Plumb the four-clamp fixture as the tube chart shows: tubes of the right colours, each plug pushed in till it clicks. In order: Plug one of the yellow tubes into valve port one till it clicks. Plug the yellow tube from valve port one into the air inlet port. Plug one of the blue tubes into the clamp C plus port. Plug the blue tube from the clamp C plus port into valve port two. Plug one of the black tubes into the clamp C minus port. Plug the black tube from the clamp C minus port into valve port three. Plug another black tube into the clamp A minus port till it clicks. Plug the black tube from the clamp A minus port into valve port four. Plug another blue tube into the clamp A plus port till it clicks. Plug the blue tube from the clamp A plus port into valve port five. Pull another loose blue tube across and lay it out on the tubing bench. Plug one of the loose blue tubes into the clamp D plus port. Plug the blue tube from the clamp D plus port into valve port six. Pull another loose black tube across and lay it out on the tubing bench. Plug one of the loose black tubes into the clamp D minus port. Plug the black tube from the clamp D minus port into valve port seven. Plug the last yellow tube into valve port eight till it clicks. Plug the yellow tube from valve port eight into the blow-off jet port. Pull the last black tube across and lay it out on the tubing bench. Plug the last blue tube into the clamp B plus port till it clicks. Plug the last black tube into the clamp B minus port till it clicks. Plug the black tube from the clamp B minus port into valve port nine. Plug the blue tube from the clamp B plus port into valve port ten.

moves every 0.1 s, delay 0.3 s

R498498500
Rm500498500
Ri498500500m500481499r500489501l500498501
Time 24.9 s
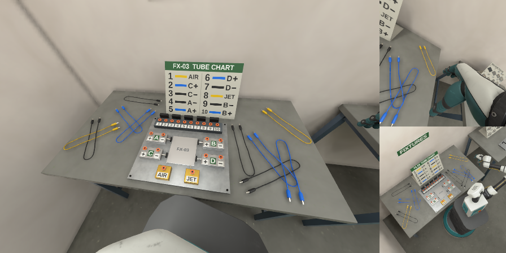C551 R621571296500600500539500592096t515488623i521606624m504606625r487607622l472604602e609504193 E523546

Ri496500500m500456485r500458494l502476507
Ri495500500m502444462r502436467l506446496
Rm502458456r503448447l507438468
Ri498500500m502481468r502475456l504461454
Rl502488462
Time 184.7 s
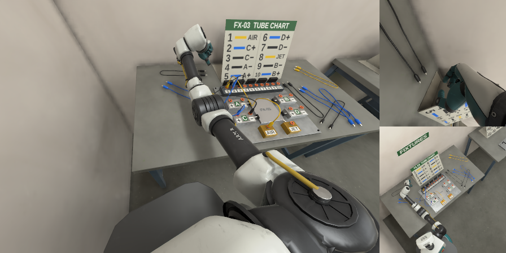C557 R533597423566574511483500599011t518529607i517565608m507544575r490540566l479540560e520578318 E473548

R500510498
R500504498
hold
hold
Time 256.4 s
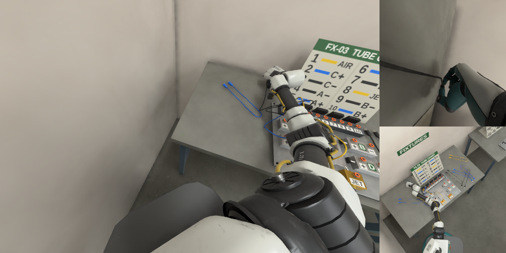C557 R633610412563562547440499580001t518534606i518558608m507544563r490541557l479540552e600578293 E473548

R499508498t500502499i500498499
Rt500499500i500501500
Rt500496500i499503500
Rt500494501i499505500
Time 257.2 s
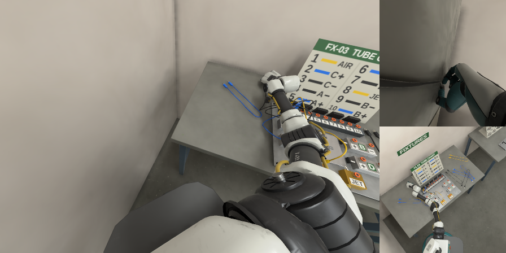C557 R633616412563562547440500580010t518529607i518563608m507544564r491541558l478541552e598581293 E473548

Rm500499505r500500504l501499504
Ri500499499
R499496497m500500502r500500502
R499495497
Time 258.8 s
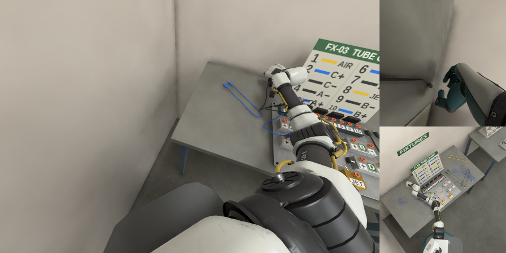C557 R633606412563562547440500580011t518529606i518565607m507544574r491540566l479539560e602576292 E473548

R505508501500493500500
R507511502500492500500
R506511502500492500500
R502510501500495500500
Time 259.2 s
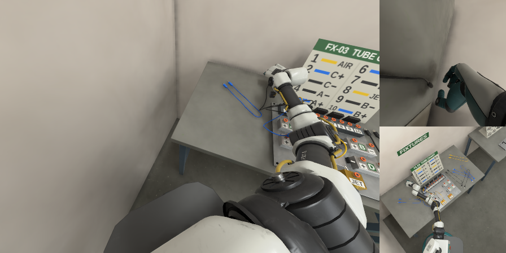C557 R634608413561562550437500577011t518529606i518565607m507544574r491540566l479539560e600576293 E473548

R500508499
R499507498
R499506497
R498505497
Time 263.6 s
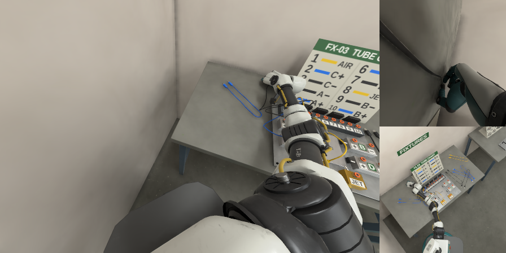C557 R635616414557562554431500573007t517532606i518563607m506544573r490540565l478539559e598578296 E473548

Rt501505500i500495500
hold
hold
Rt500498500i500499500
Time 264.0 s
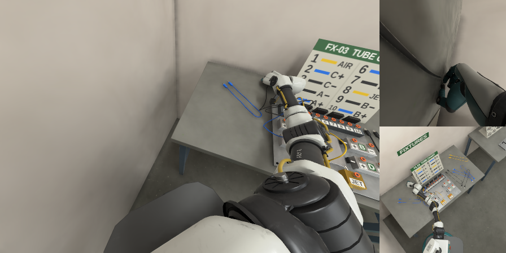C557 R635616413557562554431500573006t517532606i518562608m506543574r490540566l479539559e598578295 E473548

R499501497t501503497i501494497m500500499r500500499
Rt501509495i502489494m500500497r500500497l500500497
Rt502514492i503486491l501500497
Rt502513493i503486492m500500497r500500497
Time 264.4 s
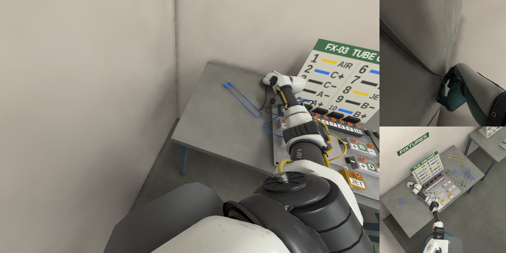C557 R635616413557562554431500573002t517534606i518560608m506543574r490540566l479539559e598578295 E473548

Rt502514493i503485492m500500497r500500497l501501498
Rm500500497l500500498
Rm500500497r500500497l500500498
Ri503485491m500500497r500500497l500500498
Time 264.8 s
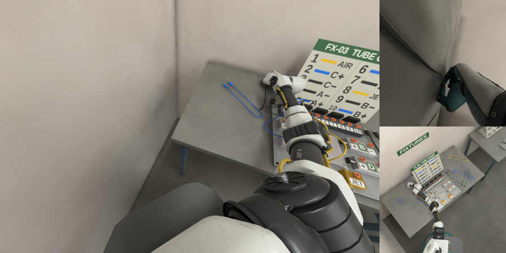C557 R635616413557562554431500573001t518535605i518559607m506544570r490540562l479539556e598578295 E473548

R499499497
R499496497m500500497r500501498l500501498
R499492497
R498487498t501512493i502487492m500501498r499501498l500501498
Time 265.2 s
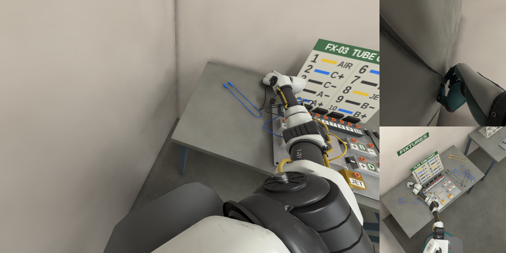C557 R635616413557562554431500573001t518536606i519559608m506544566r491540559l479540553e598578295 E473548

R498483498t500507496i501491495m500501498
R499481497t500505497i501493496r499501499l500501499
R499483497m500501499r500502499
hold
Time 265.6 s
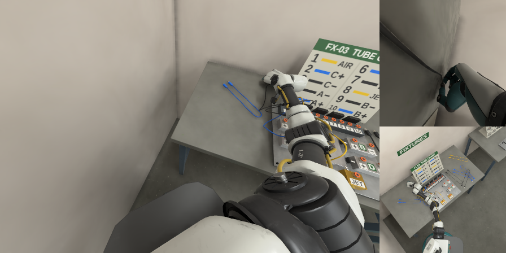C557 R635613413557562554431500573001t518535606i518559608m506544564r490541557l478541551e599576294 E473548

hold
hold
R498485497
R497470496
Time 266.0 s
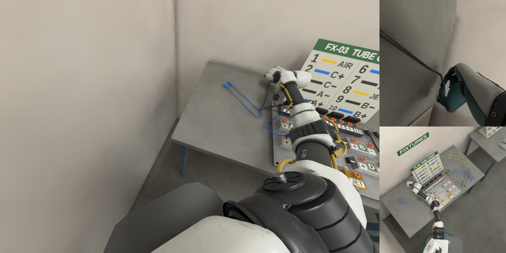C557 R635609413557562554431500573002t518535606i518559608m506545562r490543556l478542551e601575294 E473548

R496453495
R493443495500501500500
R489436495500505500500
R484436494500510500500
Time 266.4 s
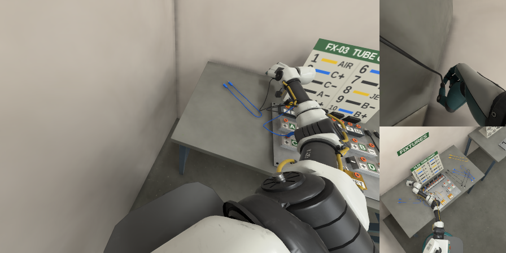C557 R634602413557562554431500573002t518535606i518559608m506545563r490543556l478542551e603572293 E473548

R477449493500515500500
R471466491500520500500
R468484491500522500500
R469493491501521500500t501508497i502491495
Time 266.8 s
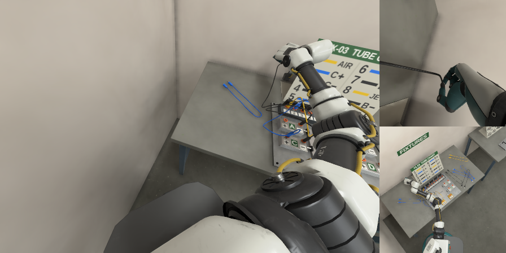C557 R628576411563562547441500580002t518535606i518559608m506545563r490543556l478542551e607561292 E473548

R473497492501518500500t501509496i502490494
R479498493500513499500t501511495i503488493
R487499496499508499500t501513494i503487492
Rt501511494i502488492
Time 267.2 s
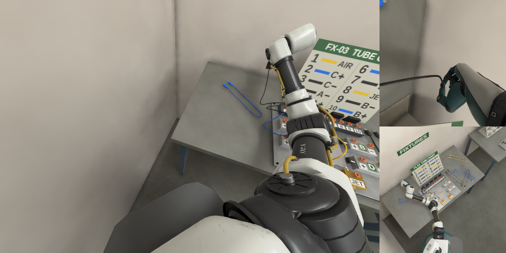C557 R618572408573562529463499593002t518535606i518559608m506545563r490543556l478542551e598572299 E473548

Rt501506497i498492495
Rt501505498i497494496
hold
hold
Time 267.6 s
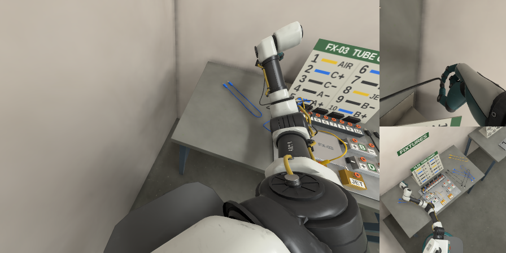C557 R614572407576562522472500596000t517536605i525557608m506545563r490543556l478542551e588578304 E473548

hold
R500498499
R500499499
hold
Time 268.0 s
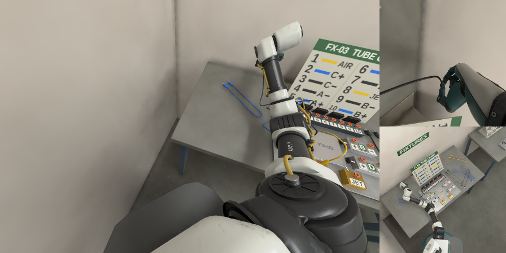C557 R614572407576562522472500596002t518535606i519558608m506545563r490543556l478542551e588578304 E473548

hold
hold
hold
B501501495
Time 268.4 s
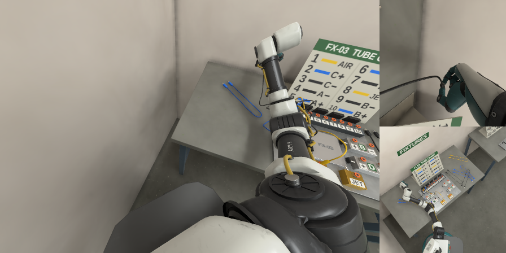C557 R614572407576562522472500596002t518535606i519558608m506545563r490543556l478542551e588579304 E473548

B503505484
B507509470
B510512456
B512515445
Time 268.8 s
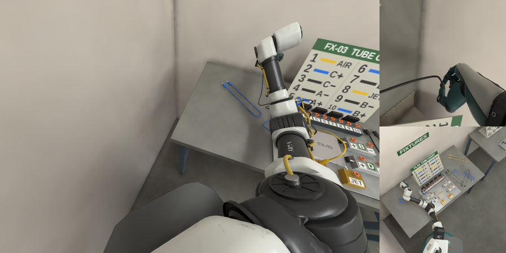C557 R614572407576562522472500596002t518535606i519558608m506545563r490543556l478542551e587579304 E473548

B514518435
B516520430
B517520427
B517520428
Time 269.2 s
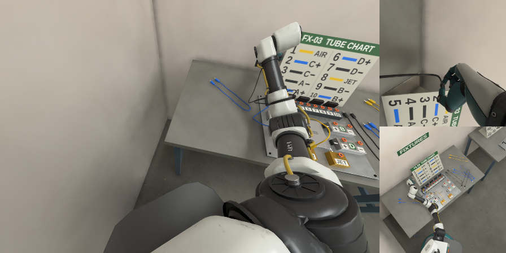C557 R614572407576562522472500596002t518535606i519558608m506545563r490543556l478542551e587579306 E473548

B516519431
B514517439
B511514448
B508511460
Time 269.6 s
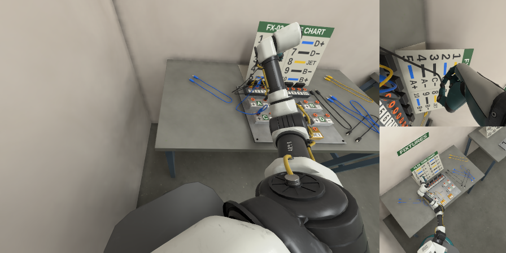C557 R614572407576562522472500596002t518535606i519558608m506545563r490543556l478542551e588579304 E473548

B506508473
B503503488
hold
hold
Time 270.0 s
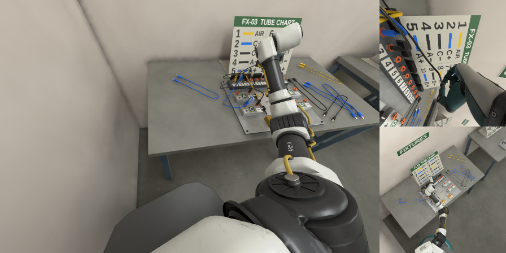C557 R615572407576562522472500596002t518535606i519558608m506545563r490543556l478542551e588578304 E473548

hold
hold
hold
hold
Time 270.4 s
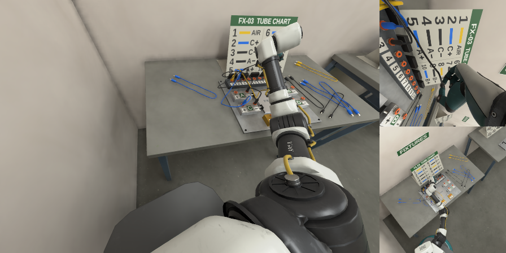C557 R614572407576562522472500596002t518535606i519558608m506545563r490543556l478542551e588578304 E473548

hold
R493498497500505500500
R486498495500509502500
R482498495498511510500t501507496
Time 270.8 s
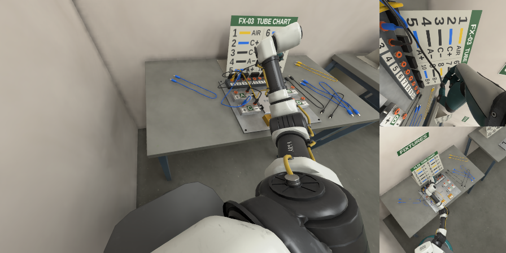C557 R614572407576562522472500596002t518535606i519558608m506545563r490543556l478542551e588579304 E473548

R485497495497511518500t501506497
R488498496497510524500
R491499496497508527500
R493500496498507528500
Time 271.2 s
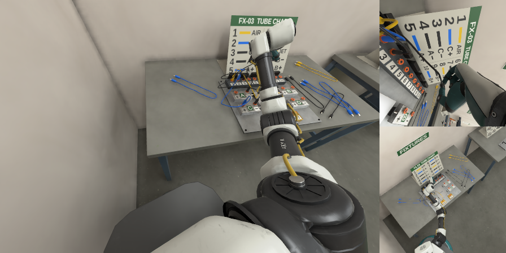C557 R609573405569572510486500599002t518535606i519558608m506545563r490543556l478542551e579579310 E473548

R493500496498507528500t501507496
R493502497499506528500t501506497i501494497
R494502497500506528500t501507496i501493496
R495503497501506529500t501509496i502492496
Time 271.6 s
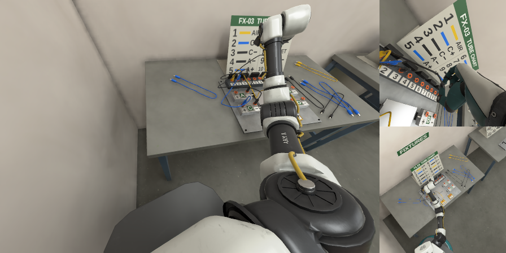C557 R604575404537593501497500600002t518534606i519558608m506545563r490543556l478542551e579572313 E473548

R496504497501505529500t501510495i502491495
R497505497502505529500t501512494i502489494
R497506497502505529500t501513493i501488492
R497507497503505528500t501515492i502486491
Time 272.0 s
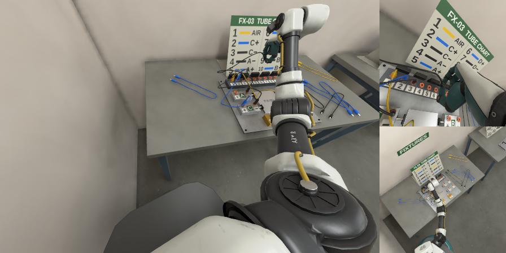C557 R600577404498600500505500600002t518535606i520558608m506545563r490543556l478542551e586567311 E473548

R496508497503504528500
R497511497504504529500t502516491i503485491
R497514497504504528500
R498523497503503520500
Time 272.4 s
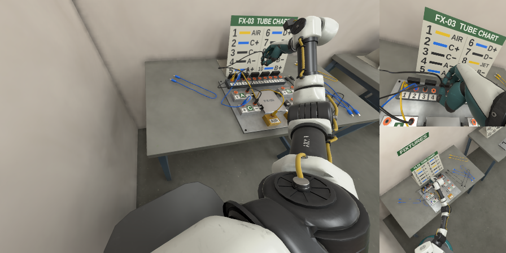C557 R597580403459591504512501599002t518535606i519558608m506545563r490543556l478542551e597564303 E473548

R498531497502502510500
R498531498t502514493i502486492
R499524498501500501500t501509496i501491495
R499514498t501507497i501493496
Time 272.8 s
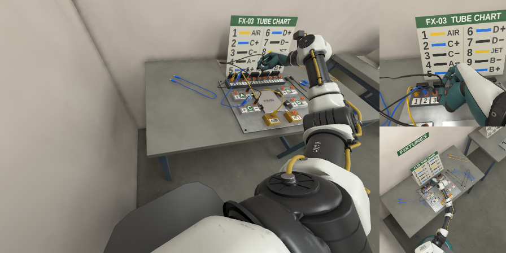C557 R595587403436576509515501599002t518535606i519558608m506545563r490543556l478542551e603563297 E473548

R499506497
R499500497
hold
hold
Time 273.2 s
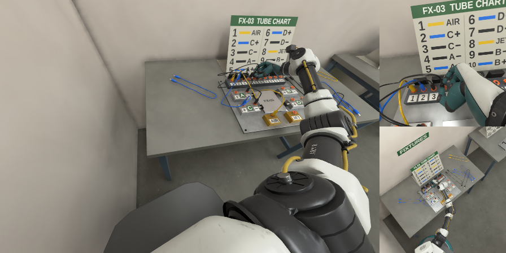C557 R595597404435575510515500599002t518535607i519558608m506545563r490543556l478542551e603566295 E473548

hold
hold
R499498497
hold
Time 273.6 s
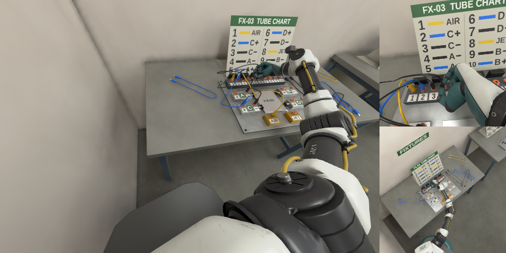C557 R595597404435575510515500599002t518535607i519558608m506545563r490543556l478542551e603566296 E473548

hold
hold
hold
hold
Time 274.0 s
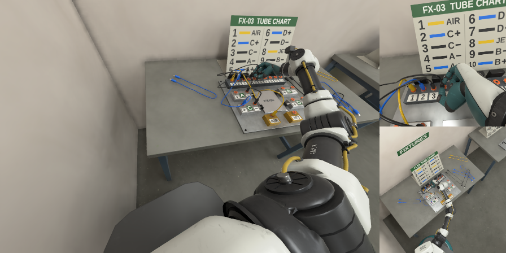C557 R595597403435575510515500599002t518535607i519558608m506545563r490543556l478542551e603566295 E473548

hold
hold
R499498498
R499499501
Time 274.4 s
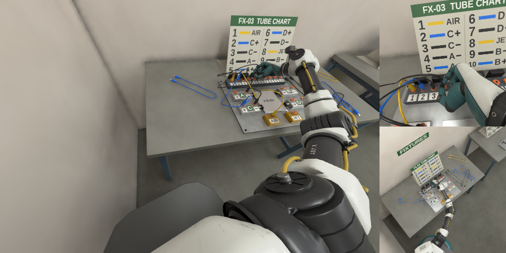C557 R595597403435575510515500599002t518535607i519558608m506545563r490543556l478542551e603566295 E473548

R499500502501500499500
R498500503
R499500503
R499500503
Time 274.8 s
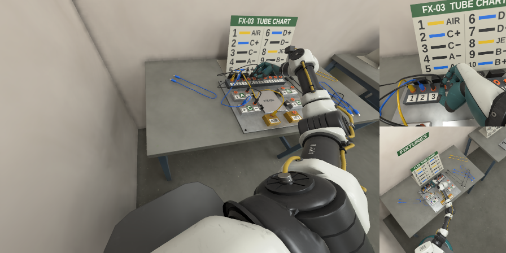C557 R595597404435575510516500599002t518535607i519558608m506545563r490543556l478542551e602567297 E473548

R498501503500500499500
R499501503
R499500503501500499500
R499500503
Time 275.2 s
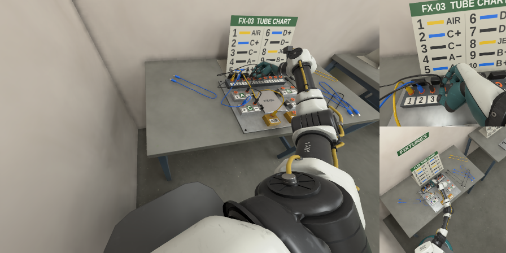C557 R595599407436576511515499599002t518535607i519558608m506545563r490543556l478542551e598569300 E473548

R498500501501500499500
R498501499
R499501498
R499501498
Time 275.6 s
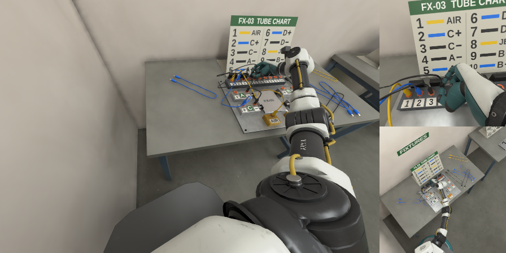C557 R595600409436576511515499599002t518535607i519558608m506545563r490543556l478542551e595569303 E473548

R499500498
R499500498
R499499497
R498499496
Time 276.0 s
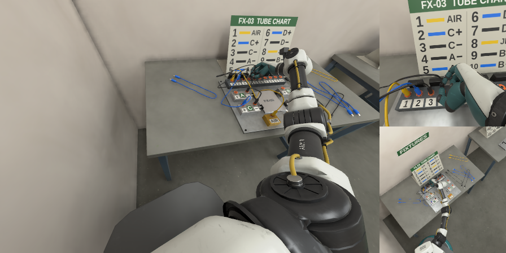C557 R595601409437577511515498599002t518535607i519558608m506545563r490543556l478542551e594570303 E473548

R499499496
hold
R500499498
R499500498
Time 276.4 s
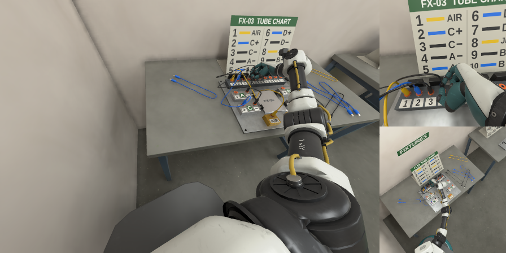C557 R595602409437577511515498599002t518535607i519558608m506545563r490543556l478542551e594570303 E473548

R499501497
R498502497
Rt500509495i501492495
Rt501511495i502490495
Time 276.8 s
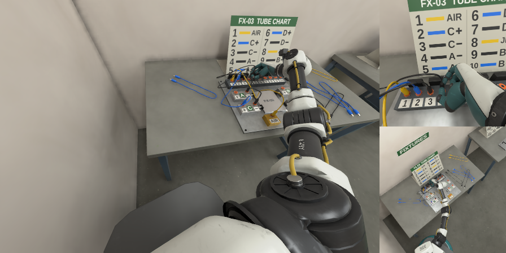C557 R595602409437577511515498599002t518535606i519558608m506545563r490543556l478542551e594570303 E473548

Rt501512494i502489494
Rt501514493i502487493
Rt501515491i502486491
Rt501516491i501485491
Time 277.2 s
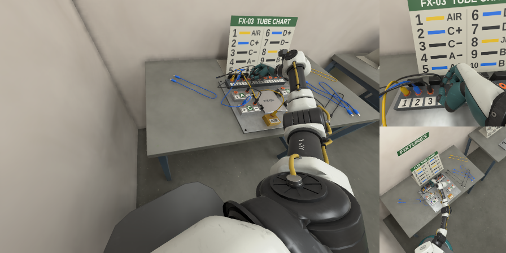C557 R595602409437577511515498599002t518535606i519558608m506545563r490543556l478542551e594570303 E473548

hold
R499500498
hold
hold
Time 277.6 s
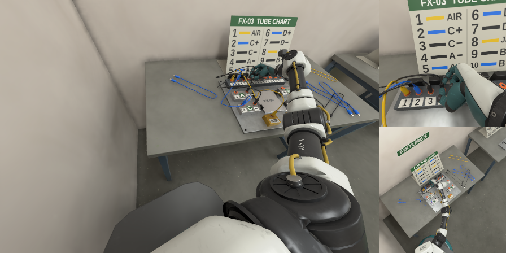C557 R595602409437577511515498599002t517535607i519558608m506545563r490543556l478542551e594570303 E473548

R499502497t503519488i504483489
R500504497t503522485i504481486
R500506497t503523485i505480486
R499507497
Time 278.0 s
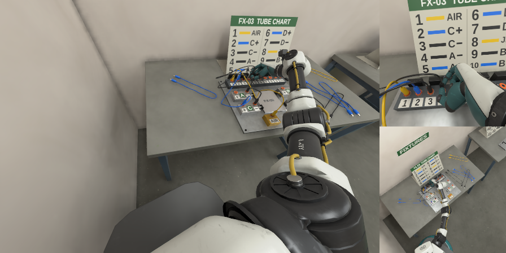C557 R595603409437577511515498599002t518535607i518558608m506545563r490543556l478542551e594571304 E473548

R499509497
R499511497
R498510498
R498510498
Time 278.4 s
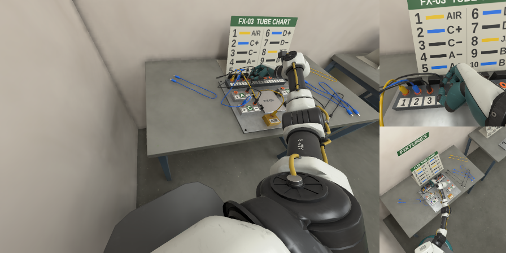C557 R596604409437577512515497599001t519535607i518558608m506545563r490543556l478542551e594571304 E473548

hold
hold
hold
hold
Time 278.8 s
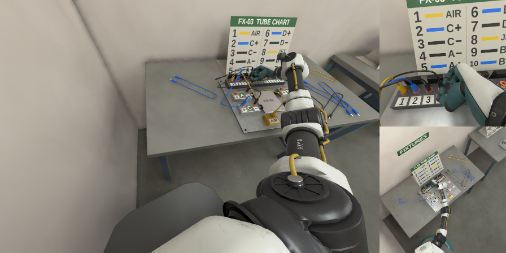C557 R596605410437576512515497599001t519536606i518558608m506545563r490543556l478542551e593571305 E473548

R498502497t501516490i504484490
R499498497500500500500t500506497i501494497
R499497497t500499500i500501500
R499496497500500499500t500497500i499503500
R498492497499500496500t500496501i499504500
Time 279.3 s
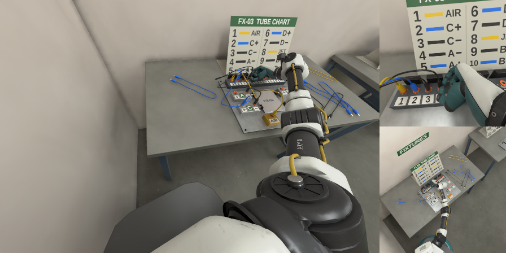C557 R596605409437576512515497599000t519536606i518557608m506545563r490543556l478542551e593571304 E473548

R497487498498501492500t500497500i499504500m500500501
R497484498498501490500t499499500i500502500m500499505r500497503l500499501
R496484498497500490500i500501500m500499506r500498506l501498505
R496485498497500491500t499499500m500500506r500499505l500498504
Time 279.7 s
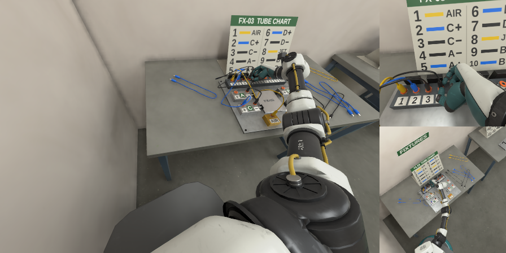C557 R596604409439579511515498599005t519533606i518561608m506545563r490543556l478542551e594571303 E473548

R496486499498500491500m500500506r500500503l500500504
R498490498499500494500t499499500m500500502r500500502l500499504
Rm500500502r500500502l501499504
Rm500500502r500500502
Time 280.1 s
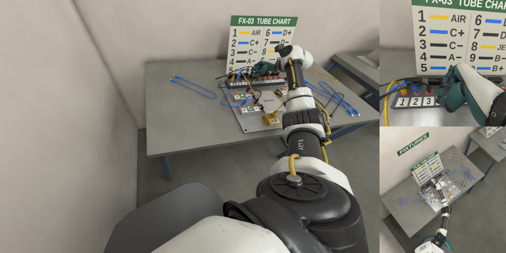C557 R595599409451587508516500599006t518532606i518562608m506545569r490541561l478540555e593571304 E473548

Rr500500502
Rr500500502
R498498498t500505500i501495500m500499502r500500502
R498499498
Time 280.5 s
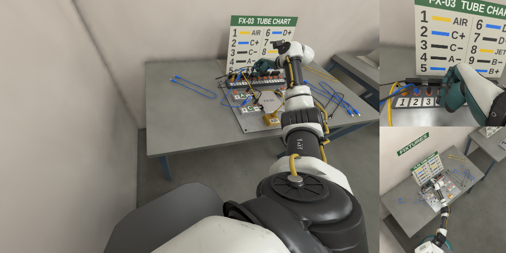C557 R595598409454588508516500599006t518532606i518562608m506544572r490541564l479539559e593571304 E473548

R498500498i500495500
Ri500495500
Ri500495500
R499498498t500496500i501495499
Rt500500499m500501499
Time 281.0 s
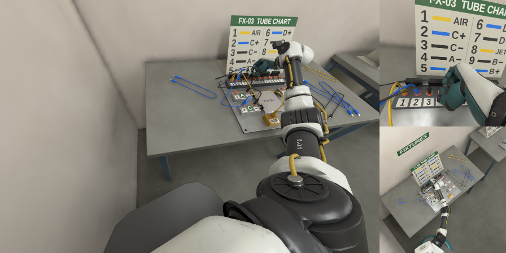C557 R595598409454588508516500599000t518536606i519557608m506543574r490540566l479539559e593571304 E473548

Rt501510495i502490494m500500498r500500498l500501498
R499499498t503519489i504484488m500500497r500500497l501500497
Rt500502501i499500500m500500501r500500501l500500501
R499500497t501506498i501493496m500500501r500500501l500500501
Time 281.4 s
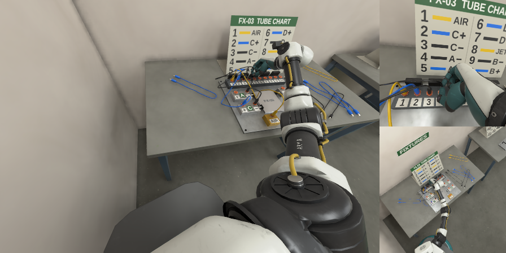C557 R595598409454588508516500599000t518535606i519553608m506543574r490540566l479539559e592571304 E473548

R500503497t502514492i503486490m500500498r500500499l500501499
R500505498t503521486i505479484r500500497
R499506499m500500497
R499508498t503520487m500500497r500500497l501501498
